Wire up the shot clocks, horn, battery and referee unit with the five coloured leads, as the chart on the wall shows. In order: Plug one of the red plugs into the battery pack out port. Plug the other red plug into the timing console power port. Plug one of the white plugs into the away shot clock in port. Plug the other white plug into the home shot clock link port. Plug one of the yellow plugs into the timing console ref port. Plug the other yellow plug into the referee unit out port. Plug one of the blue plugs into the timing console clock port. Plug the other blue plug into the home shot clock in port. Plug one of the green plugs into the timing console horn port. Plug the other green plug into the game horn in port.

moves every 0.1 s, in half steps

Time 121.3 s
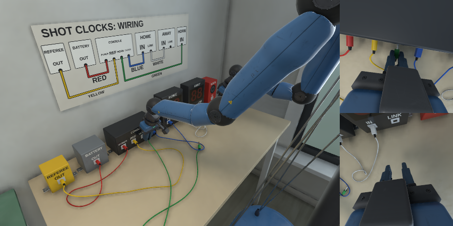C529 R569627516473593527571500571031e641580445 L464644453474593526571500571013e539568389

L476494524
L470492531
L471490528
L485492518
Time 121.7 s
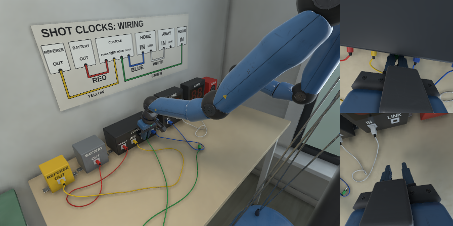C529 R569627516473593527571500571031e641580445 L462643455475594525571500570013e535565392

L493496511
L497500505
L499500504
hold
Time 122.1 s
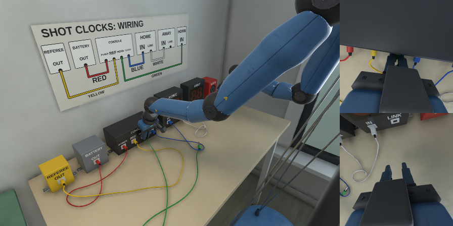C529 R568627516473593527571500571031e641580445 L462643455474593526571500571013e536566391

hold
hold
L500500500500500500500
hold
hold
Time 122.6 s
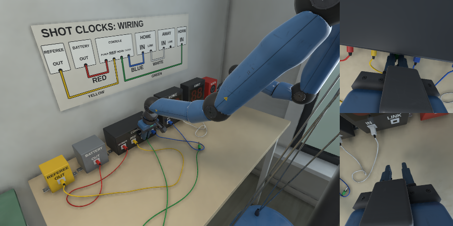C529 R568627516473593526571500571031e641580445 L462643455474593526571500571013e536567391

hold
hold
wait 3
L500498500500500500518
hold
